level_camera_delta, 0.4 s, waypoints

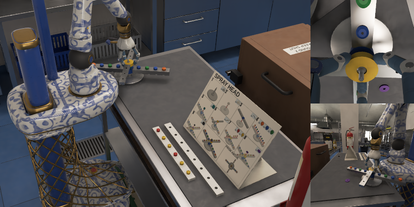R -150 1099 1785, 3 100 -1, 58 -1 82, 47, tips 0 -29 146, 24 15 146, -33 19 146. Base. Camera 1206, 0 61 79, 100 0 0

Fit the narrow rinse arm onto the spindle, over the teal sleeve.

R500501500500500500507t500497500i503502500m497502500 B500500500
